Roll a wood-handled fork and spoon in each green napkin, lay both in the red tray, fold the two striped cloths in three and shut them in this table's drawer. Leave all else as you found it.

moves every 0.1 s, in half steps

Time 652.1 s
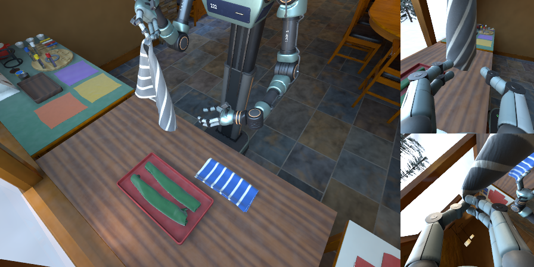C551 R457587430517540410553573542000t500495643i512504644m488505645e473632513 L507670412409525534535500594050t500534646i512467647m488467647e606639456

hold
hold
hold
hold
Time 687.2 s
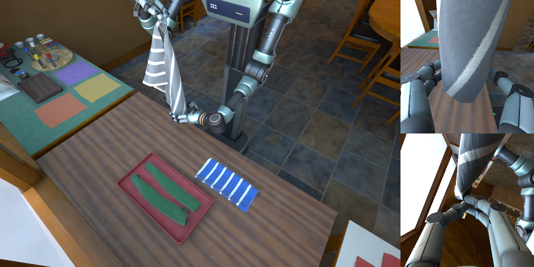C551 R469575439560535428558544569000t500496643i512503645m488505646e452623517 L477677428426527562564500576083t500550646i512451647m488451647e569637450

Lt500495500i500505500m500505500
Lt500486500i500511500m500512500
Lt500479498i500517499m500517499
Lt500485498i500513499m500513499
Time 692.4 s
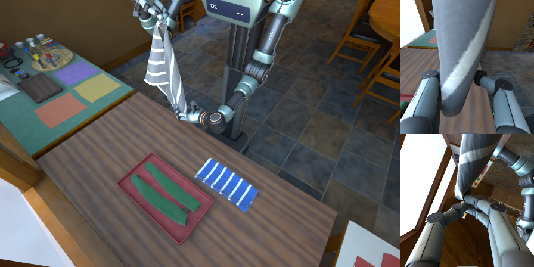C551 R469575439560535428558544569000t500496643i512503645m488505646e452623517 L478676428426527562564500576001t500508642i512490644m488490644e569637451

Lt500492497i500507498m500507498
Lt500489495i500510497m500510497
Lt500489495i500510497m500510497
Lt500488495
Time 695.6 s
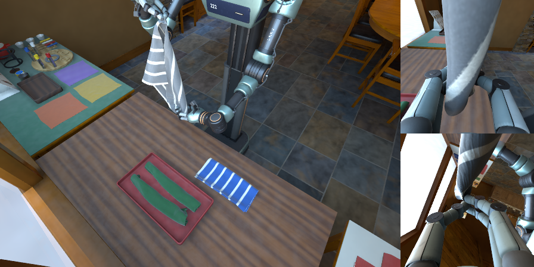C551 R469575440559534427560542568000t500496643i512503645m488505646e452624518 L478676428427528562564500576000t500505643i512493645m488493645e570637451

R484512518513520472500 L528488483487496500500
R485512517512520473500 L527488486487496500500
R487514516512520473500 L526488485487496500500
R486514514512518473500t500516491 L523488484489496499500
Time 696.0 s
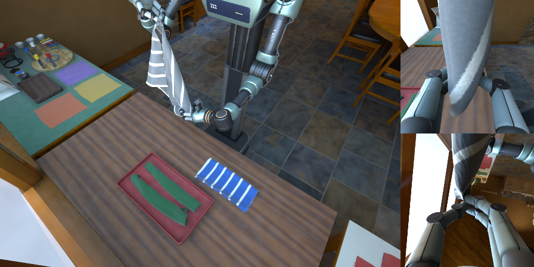C551 R465578443555529422576523561000t500496643i512503645m488504646e449626531 L483674424425534557562507578000t500505643i512493645m488493645e575639452

R484516512513518472500 L524486481489496499500
R486516514512520470500 L523486484487498500500
R487516516513520472500 L523486484487498500500
R487516516513520472500 L523484487487496500500
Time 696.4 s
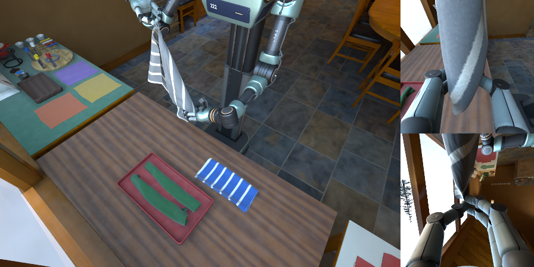C551 R461582445549526417586500551000t500496643i512504645m488504646e446626544 L488672420424539552561514578000t500505643i512493645m488493645e580640453

R488516514513520472500 L523484487489496499500
R488516514513520472500 L523484487489496499500
R487518513512520473500 L520484484487496500500
R487518513512520473500 L520484487487496500500
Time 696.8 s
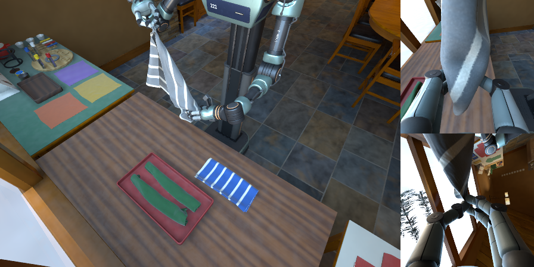C551 R459585447543525413590481539000t500496643i512504646m488503646e444623557 L492669417423543547559519579000t500505643i512493645m488493645e585640453

R487520513513520472500 L520484487487496500500
R487520513513520472500 L519482488487496500500
R487518513513518472500 L519482488489498499500
R490518513513518472500 L520482490489498499500
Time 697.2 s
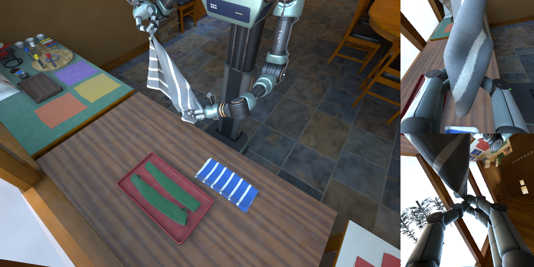C551 R455590450535526410588457522000t500496643i512505646m488503645e443619567 L496666414422548540557527578000t500505643i512493645m488493645e590640453

R490520513513520472500 L518480491489496499500
R489522511512520473500 L518482491487496500500
R487520513512520473500 L515480490487496500500
R490520513513520472500 L515480490487496500500
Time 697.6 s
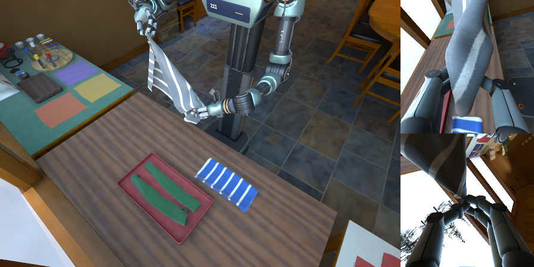C551 R452594452527528408579439505000t500496643i512505646m488503645e442614576 L499662411422552534555533577000t500505643i512493645m488493645e595640453

R490520513515520473500 L515480490487496500500
R489522511513520472500 L515480493489496499500
R489522511513520472500 L515480493489496499500
R489524511513520472500 L514478492487498500500
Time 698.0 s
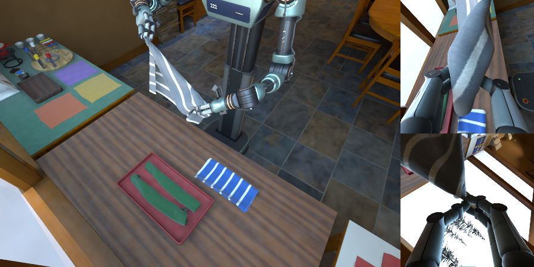C551 R449599454520532407565425488000t500496643i512505646m488503645e440609582 L502658409421555527553539575000t500505643i512493645m488493645e599640453

R489524511513520472500 L514478492487498500500
R490524510513520472500 L512476493487496500500t500486492
R490526510513520472500 L515476493487496500500
R490526510513520472500 L513476494489496499500
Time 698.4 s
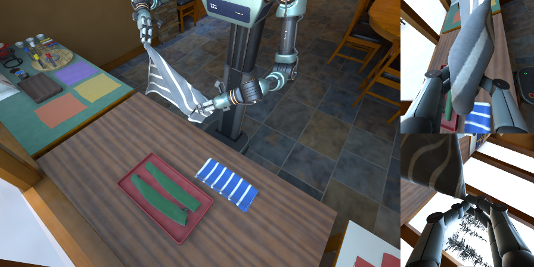C551 R446605456514537408545415472000t500497643i512505646m488503645e441606585 L504654407421558520552546572000t500505643i512493645m488493645e603639453

R489526511515520473500 L513476494489496499500
R489528511515520473500 L512474493487496500500
R490530510513520472500 L512472493487496500500
R490530510513520472500 L511472494487496500500
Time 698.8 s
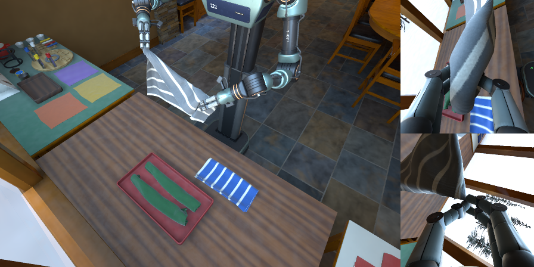C551 R443611457509544411523412459000t500497643i512506646m488503645e442606586 L506649405421560512550552570000t500505643i512493645m488493645e606638452

R490530510513520472500 L512472496487498500500
R490530510512520473500 L512472496489498499500
R490530510513520472500 L512470496489496499500
R490532510513520472500 L510468497487496500500
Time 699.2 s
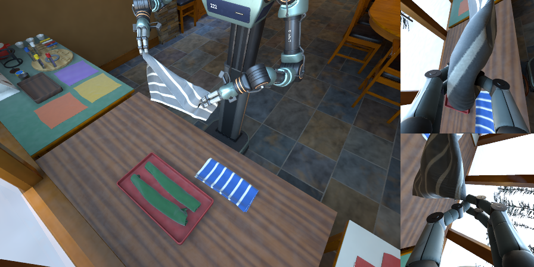C551 R441618459506550414499414450000t500497643i512506646m488503645e444609586 L508643404421561506549557566000t500505643i512493645m488493645e610637450

R490532510513520472500 L510470497487496500500
R490532510513518472500 L509470495487496500500
R491532507513518472500 L509470495487496500500
R491534507515520473500 L508468497487496500500
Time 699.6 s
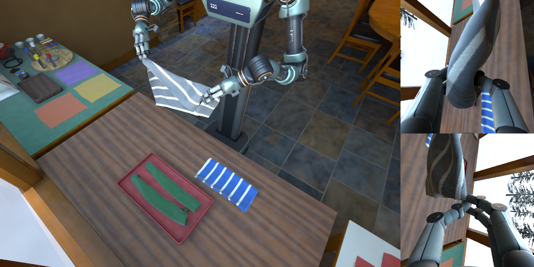C551 R438625461506557418474422443000t500497643i512506646m488503645e446613585 L510637403421562498547563562000t500505643i512493645m488493645e612636449

R491534507515520473500 L506468498489496499500
R491532507513520474500 L507470499490496500500
R495520507508512484500 L506480501493498501500
hold
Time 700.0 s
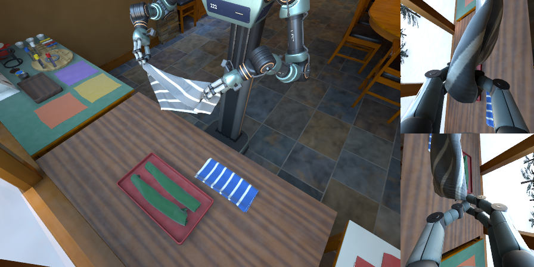C551 R436632462506563422455432442000t500497643i512506646m488503645e449618582 L511632402422562492546567559000t500505643i512493645m488493645e613635447

hold
hold
hold
hold
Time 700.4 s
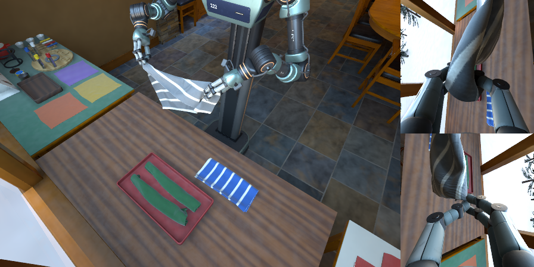C551 R436632462506563423454433442000t500497643i512506646m488503645e449618582 L511632402422562491546567558000t500505643i512493645m488493645e613635447

hold
R503496500
hold
hold
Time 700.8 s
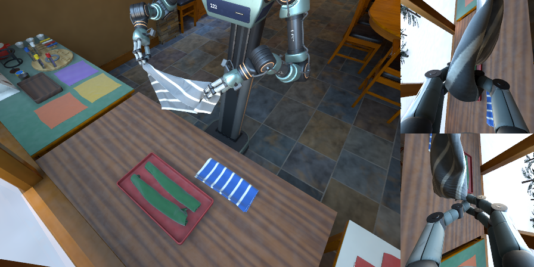C551 R436632462506563423455433442000t500497643i512506646m488503645e449618582 L511632402422562491546567558000t500505643i512493645m488493645e613635447

hold
hold
hold
hold
B500496500
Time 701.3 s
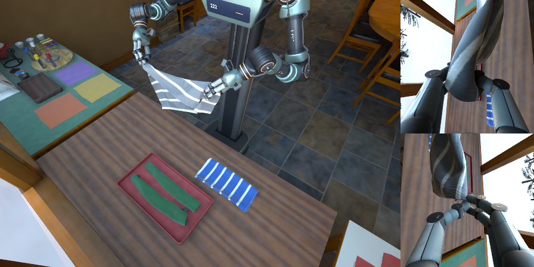C551 R436632462506563423455433442000t500497643i512506646m488503645e449618582 L511632402422562491546567558000t500505643i512493645m488493645e613635447

B500486500
B500471500
R493500508499500498500 B500457500
B499445500
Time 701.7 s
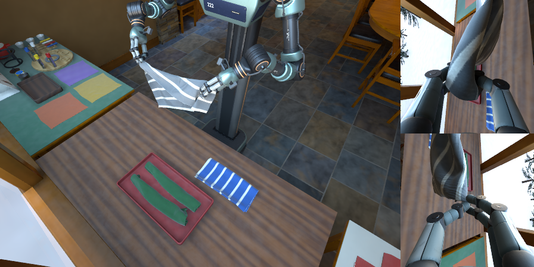C551 R432631465506563423455433441000t500497643i512506646m488503645e442618588 L507633405421561492546567559000t500505643i512493645m488493645e605635454

R488502514 B499438500
B500438500
B500443501
B500451501
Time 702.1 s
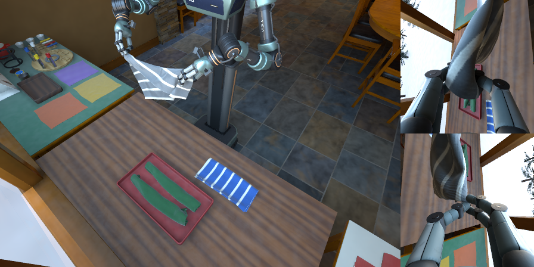C551 R408632485507563422454433442000t500497643i512506646m488503645e422618604 L482632425422562491546567558000t500505643i512493645m488493645e586635469

B500463500
B500478500
hold
hold
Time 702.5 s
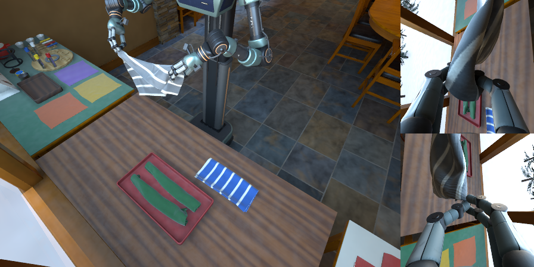C551 R400632491507563422454433442000t500497643i512506646m488503645e414618610 L474632431422562491546567558000t500505643i512493645m488493645e578634476

hold
hold
hold
hold
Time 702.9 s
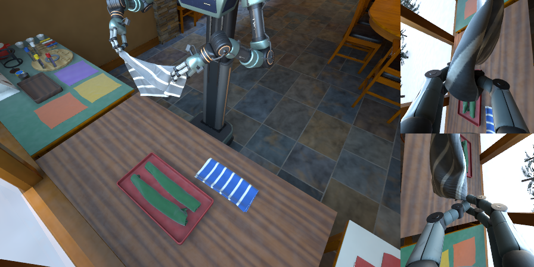C551 R402632489506563423455433442000t500497643i512506646m488503645e414618610 L476632430422561491546567559000t500505643i512493645m488493645e578635476

hold
hold
hold
hold
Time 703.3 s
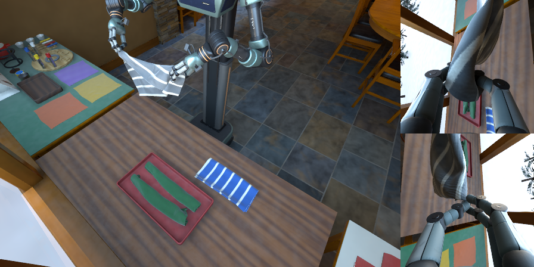C551 R401632490507563422454433442000t500497643i512506646m488503645e414618610 L475632431422562491546567558000t500505643i512493645m488493645e578635476

hold
hold
hold
hold
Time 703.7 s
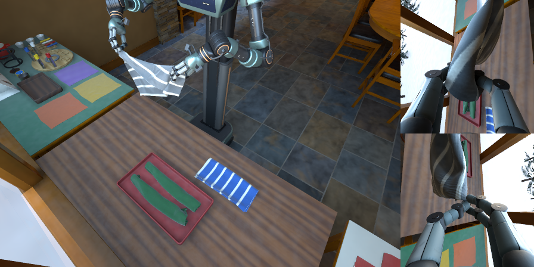C551 R401632490506563423454433442000t500497643i512506646m488503645e414618610 L475632430422562491546567559000t500505643i512493645m488493645e578635476

hold
hold
hold
hold
hold
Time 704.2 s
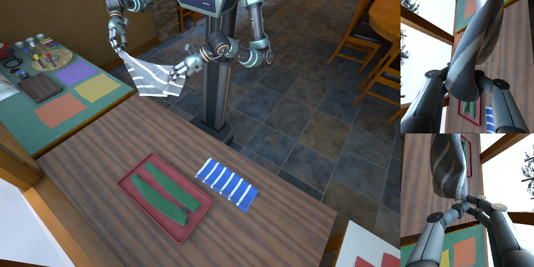C551 R401632490507563423454433442000t500497643i512506646m488503645e414618610 L475632430422562491546567559000t500505643i512493645m488493645e578635476

R501504502e502508499 L501504502e497508500
R501520502e500522500 L501520502e497522500
R501538502e502540499 L501538502e498538501
R501548502e504550499 L503548500e500546503
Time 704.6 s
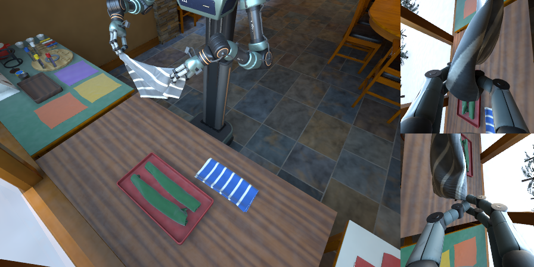C551 R401636490507563422454433442000t500497643i512506646m488503645e414622610 L475636431422562491546567559000t500505643i512493645m488493645e578639476

R501550502e506552498 L503550500e501546504
R502544503e504546499 L501544502e500544503
R504534502e497540500 L502534503e498542497
R502514503e492524499 L502514503e498528491
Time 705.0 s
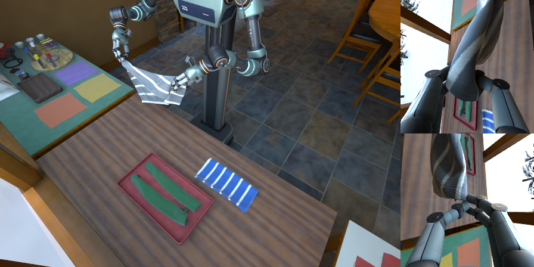C551 R401646490506563423454433442000t500497643i512506646m488503645e415631610 L475646430422562491546567559000t500505643i512493645m488493645e578648477

R501502502
hold
L503500500
hold
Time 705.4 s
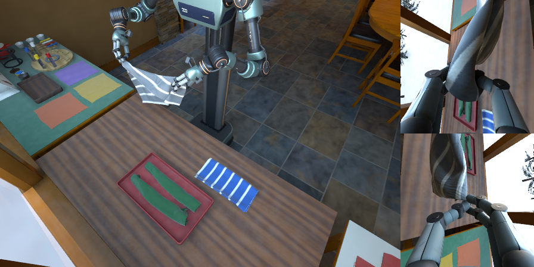C551 R401646490507563423454433442000t500497643i512506646m488503645e414632610 L475646430422562491546567558000t500505643i512493645m488493645e578649476

hold
hold
hold
hold
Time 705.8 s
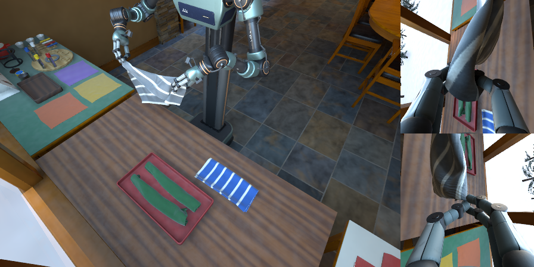C551 R401646490507563423454433442000t500497643i512506646m488503645e414632610 L475647430422562491546567559000t500505643i512493645m488493645e578649476

hold
R505500503 L505500503
R525506509502500496500 L525506509505498493500
R545512513507498492500 L547514514510498487500
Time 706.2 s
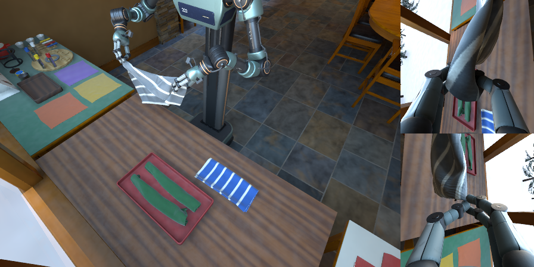C551 R402647491507563423454434441000t500497643i512506646m488503645e414632611 L477647431423563492547565560000t500505643i512493645m488493645e580648475

R555516515507498489500 L558518516510498484500
R555516515507498489500 L559520517510498484500
R554520516509498488500 L556520517512496483500
R551520516509498488500i500484492 L551518516512496483500
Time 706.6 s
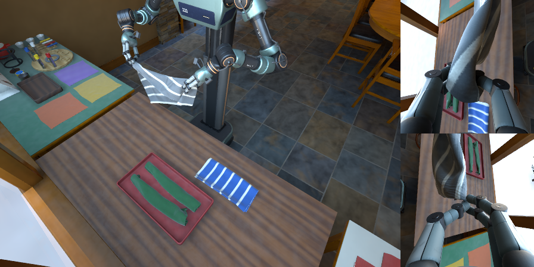C551 R414651494513567427450441437000t500497643i512506646m488503645e421638610 L489652434431572495552554566000t500505643i512493645m488492645e596637469

R547520514509498488500 L547518514512496483500
R547520514508496491500 L547520514512498483500
R544520514508496491500 L547520514512498483500
R541520514507498489500 L544518514510498484500
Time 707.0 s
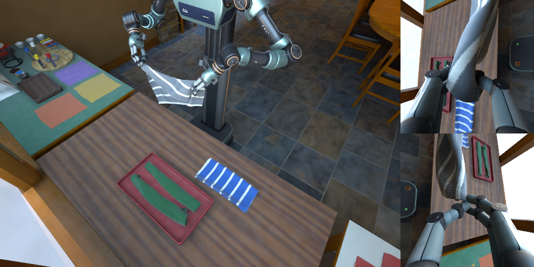C551 R423656496519569431447448433000t500497643i512506646m488503645e431644608 L498656437440580500557542571000t500505643i512493645m488492645e606625464

R538520513509498488500 L540518515511496481500
R537520514509498488500 L535518516512496483500
R533522513509498488500 L531518514512496483500
R528522513508498491500 L528520513510498484500
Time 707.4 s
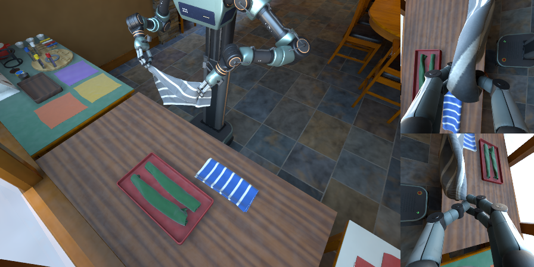C551 R431660499526571435444456430000t500497643i512506646m488503646e440648606 L506661440450587506559529575000t500505643i512493645m488492645e610619462

R527524512508498491500 L525520513507498487500
R525522513508498494500 L525520513504500489500
R525524513506500495500 L525522513502500493500
R525524513506500495500 L524522514502500493500
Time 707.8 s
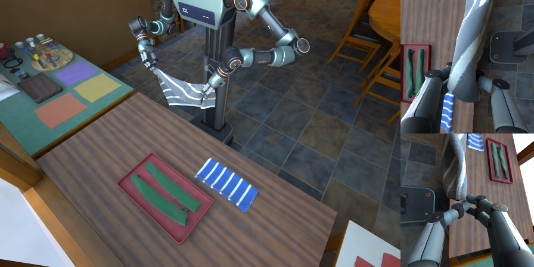C551 R436666501530573439443463427000t500497643i512506646m488503646e449651605 L511665442457590509561521577000t500505643i512493645m488492645e611618463

R524524511506500495500 L524520514502498493500
R523526513506500495500 L521520514502498493500
R521528511506500495500 L520522512502500493500
R520528512508500494500 L518522514502500493500
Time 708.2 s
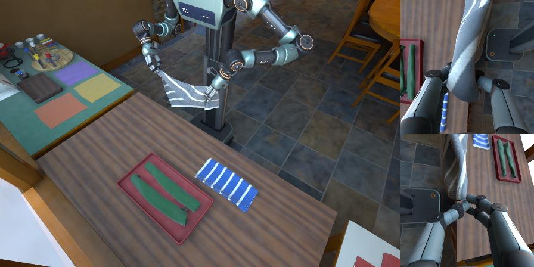C551 R441671503533575442441468425000t500497643i512506646m488503646e458652603 L516670444461592510561517578000t500505643i512493645m488492645e614615464

R519526511508500494500 L519522511502500493500
R519526511506500495500 L517520512502500493500
R517526509506500495500 L516520510502500493500
R515524509506500495500 L513518510502500493500
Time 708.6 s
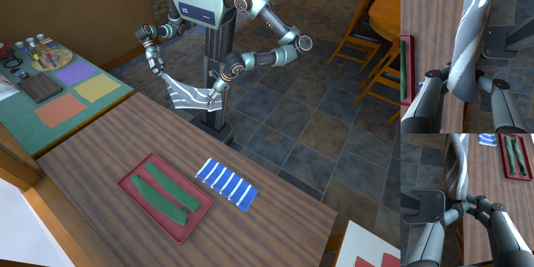C551 R445677505536576446440474424000t500497643i512506646m488503646e465653601 L519675446466593512562513578000t500505643i512493645m488492645e614618467

R511522507506500495500 L511516507502498493500
R509522505506500495500 L508516507502498493500
R507522505508500494500 L505514503502500493500
R504520502506500495500 L502512503502500493500
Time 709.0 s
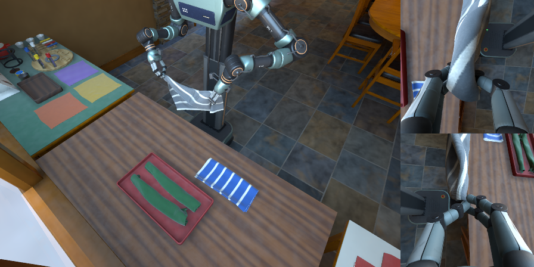C551 R447682506539577450439480423000t500497643i512506646m488503646e468653599 L521679447470594514561508578000t500505643i512493645m488492645e612624471

R500516500 L500510503500500497500
R499516498 L497510500498500501500
R498514497498500501500 L493510495495500504500
R497514492497500502500 L490508490
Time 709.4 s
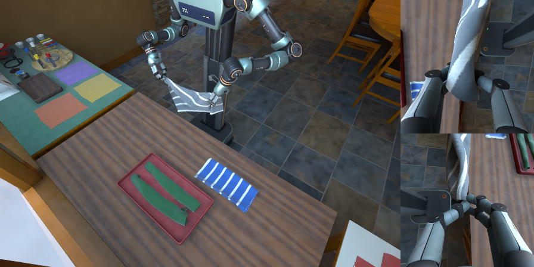C551 R447686505540578451439482423000t500497643i512506646m488503646e469653598 L521681447470595513562509578000t500505643i512493645m488492645e609629474

R493512491495500504500 L486506485495500504500
R491512489 L484506480495500504500
R487512487497500502500 L481506479495500504500
R488510484 L479506476
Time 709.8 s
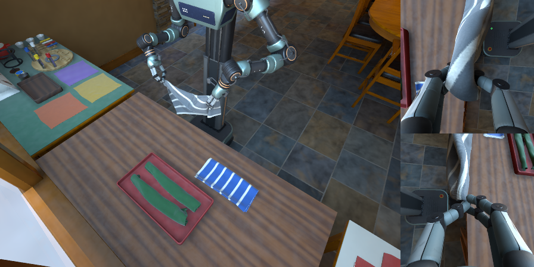C551 R445688502538577449440479423000t500497643i512506646m488503646e469654596 L518683443468594510561512578000t500505643i512493645m488492645e605634477

R486512483497500502500 L476506473494500502500
R486510483 L475506471494500502500
R485510481497502502500 L475504471495500504500
R485510481497502502500 L474504470495500504500
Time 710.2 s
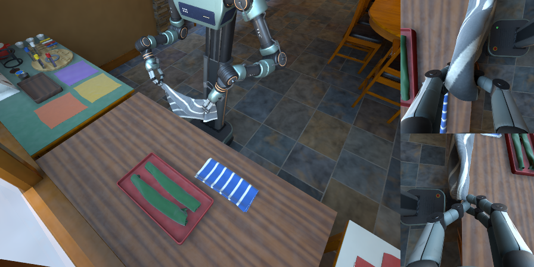C551 R442691498537577447440477424000t500497643i512506646m488503646e468655592 L512684436466594507561516578000t500505643i512493645m488492645e596642478

R485510481497500502500 L474506470
R484510482497500502500 L473506468497500502500
R482510481497500502500 L471504467495500504500
R485510481497500502500 L473504468494498502500
